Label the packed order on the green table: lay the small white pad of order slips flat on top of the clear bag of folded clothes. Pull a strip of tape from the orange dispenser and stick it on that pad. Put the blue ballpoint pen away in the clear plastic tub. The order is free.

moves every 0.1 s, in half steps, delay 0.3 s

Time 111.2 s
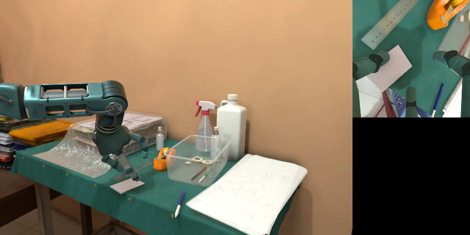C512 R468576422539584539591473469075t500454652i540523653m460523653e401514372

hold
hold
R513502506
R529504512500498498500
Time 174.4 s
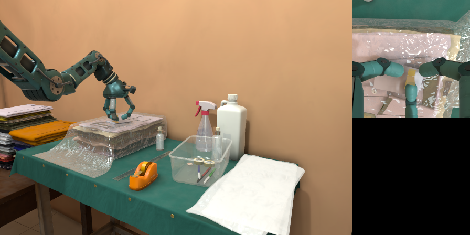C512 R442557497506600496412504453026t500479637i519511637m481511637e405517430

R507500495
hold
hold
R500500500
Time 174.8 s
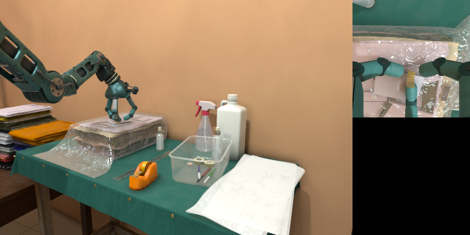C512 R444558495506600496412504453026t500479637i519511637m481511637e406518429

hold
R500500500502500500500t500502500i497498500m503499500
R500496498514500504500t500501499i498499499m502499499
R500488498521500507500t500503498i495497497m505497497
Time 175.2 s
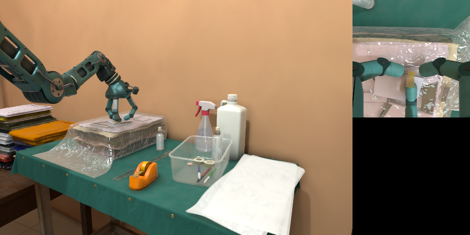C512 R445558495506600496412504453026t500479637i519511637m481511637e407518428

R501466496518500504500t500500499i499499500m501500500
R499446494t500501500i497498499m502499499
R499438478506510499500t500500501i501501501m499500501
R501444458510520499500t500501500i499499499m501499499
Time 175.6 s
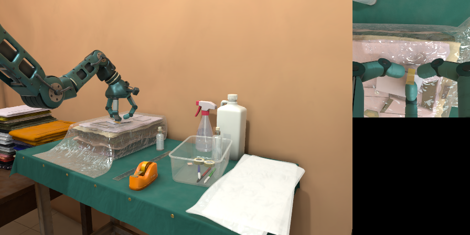C512 R445556495503600505412506453020t500481635i515509635m485509635e407521425

R506464436514530498500t500501501i501501501m499500501
R510482425514534498500
R511498419514536498500
R511504419514536498500
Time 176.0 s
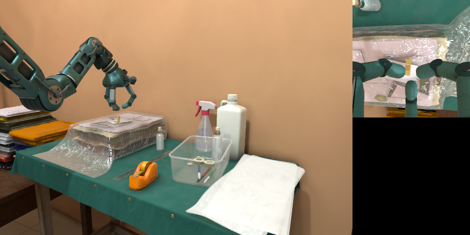C512 R445544490505599512408509462019t500481636i515508635m485509635e407523424

R511506417516536500500
R511506417516534500500
R511506417516534502500
R513508417514536504500
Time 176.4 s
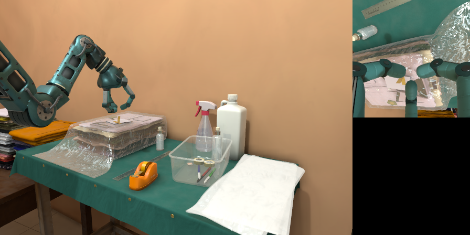C512 R447543473511597521402514488019t500482637i515509636m484509636e405531413

R513510417514536504500
R515512417513536506500
R515516417513536508500
R517522417513536508500
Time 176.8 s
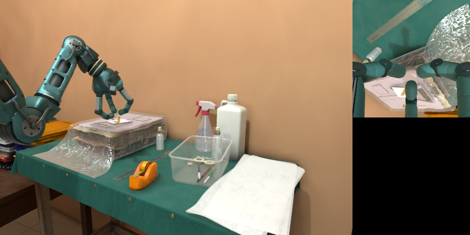C512 R450544456516594530402512514019t500482637i515509636m484509636e403538401

R519528420511536509500
R520532422511536511500
R522534424510534513500
R522536424510534513500
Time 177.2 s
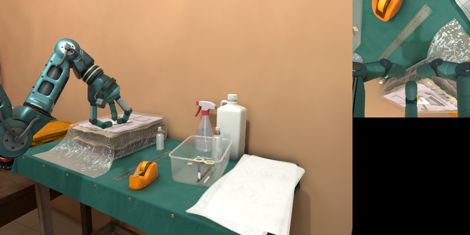C512 R453548439519592535408504539019t500482637i515509636m484509636e401543389

R522536424510534513500
R522536426510534515500
R521536428510534515500
R521540430510532515500
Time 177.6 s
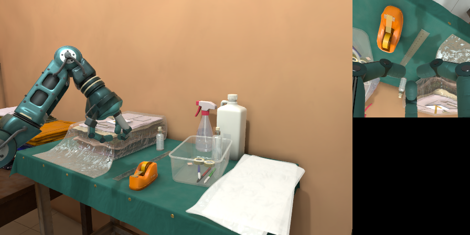C512 R457555424519591538421492560019t500482637i515509636m484509636e398545379

R523554434507522511500
R521568444
R515576466500504502500
R508576485
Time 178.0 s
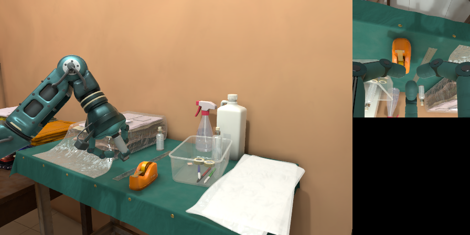C512 R462563409518590540438479575019t500482637i515509636m484509636e395547372

R506568501
R503558504
R503544506
R501532504
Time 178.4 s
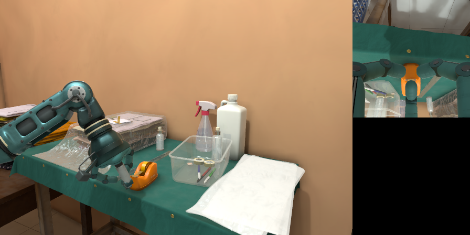C512 R464578403517590540440477577019t500482637i515509636m484509636e389547368

R502516502
R500506502
hold
hold
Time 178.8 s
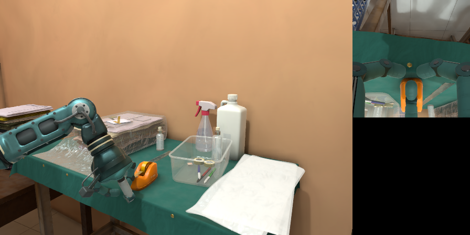C512 R465587404518590540440477577019t500482637i515509636m484509636e387547367

R500490498511500493500
R500482498524500487500
R500476500528500486500
R501476504528500486500
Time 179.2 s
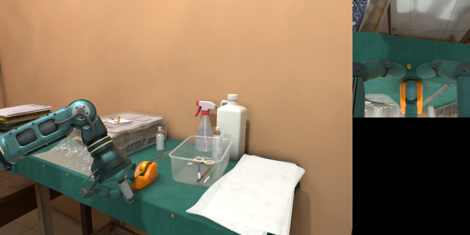C512 R465587404518590541440477577019t500482637i515509636m484509636e386547367

R506480513524500489500
R509486521519500492500
R514492532511500495500
R517496537504500497500
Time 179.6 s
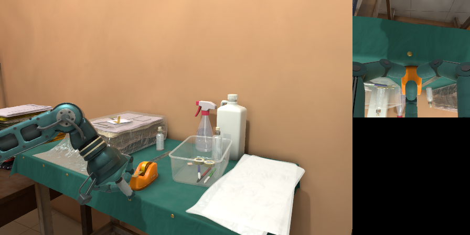C512 R466582405527578557438469572019t500482637i515509636m484509636e379547364

R517500539
R517500537
R517500539
R521500543
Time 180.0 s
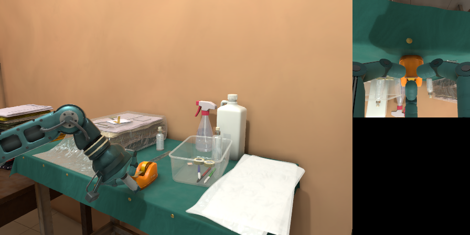C512 R469580412529573562436466569019t500482637i515509636m484509636e380547364

R522500549
R524500549
R522500549
R522500549
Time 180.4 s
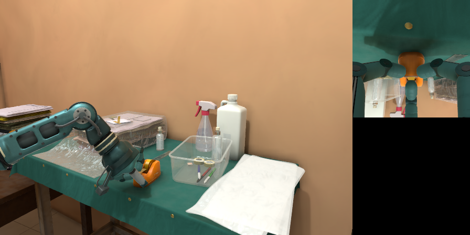C512 R472581420529573562436466570019t500482636i516509636m484509636e386547367

R522500551
R524498549
R522500547
R520500545
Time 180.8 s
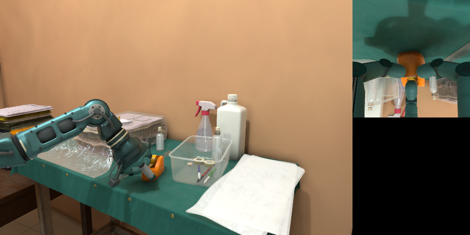C512 R477581430529573562437466570020t500482637i516509636m484509636e394547371

R517500541
R516498534
R511500526
R508500519
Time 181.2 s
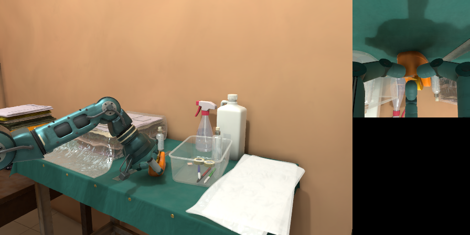C512 R481581439529573562437466570020t500482637i516509636m484509636e401545377

R505500511
hold
hold
Rt500500499
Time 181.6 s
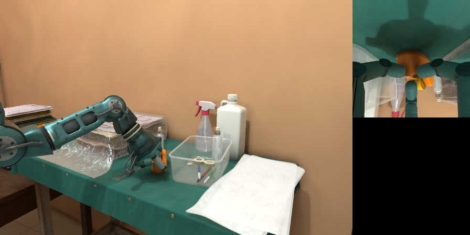C512 R483580444529573562437466569020t500481637i516509636m484509636e404544380

R498500500
R496502503
R493502507
R489502511
R486502514t500501501
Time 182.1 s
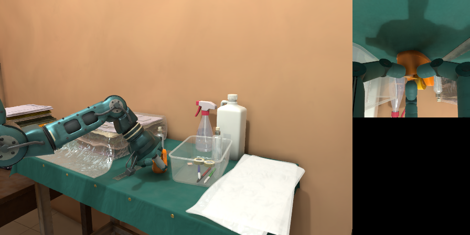C512 R484580445529573562436466569020t500482636i516509636m484509636e405544381

R486502516
R486502516
R490502513
R493500509
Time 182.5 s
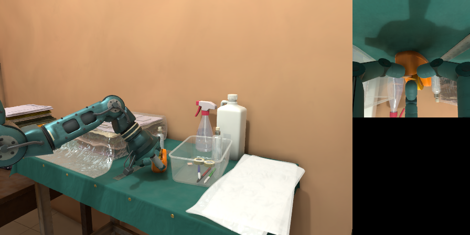C512 R482581446529573562437466570021t500481636i516509636m484509636e404544381

hold
R498500504t500501500
hold
hold
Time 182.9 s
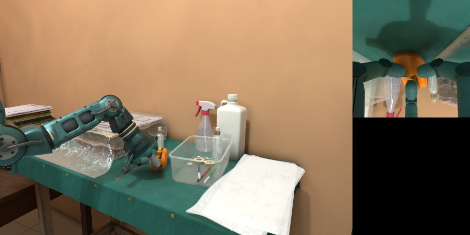C512 R480581448529573562437466570020t500481637i516509636m484509636e403544382

hold
R501484496
R501468496498496502500
R507464507489486505500
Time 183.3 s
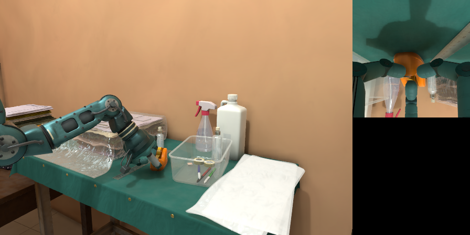C512 R479581449529573562436466569020t500482637i516509636m484509636e403544382

R513472522479476507500
R520484533475472509500
R521494537475472509500
R518502533477474507500
